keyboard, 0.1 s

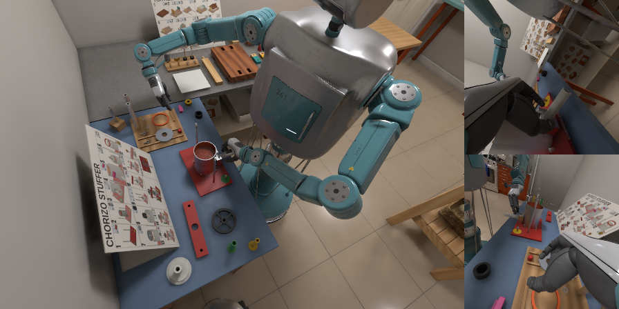R -213 722 739, 36 93 5, 15 0 -99, 28, tips 15 17 124, 16 77 125, 6 44 73. L 51 776 512, -43 90 6, 41 25 -87, 20, tips 15 -23 124, 15 -71 125, 6 -44 69. Base. Camera 840, 8 83 55, 99 -10 0

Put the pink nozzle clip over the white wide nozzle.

R> a1 f14 w16 q3 l2 z12 L> d10 r10 s18 q4 l1
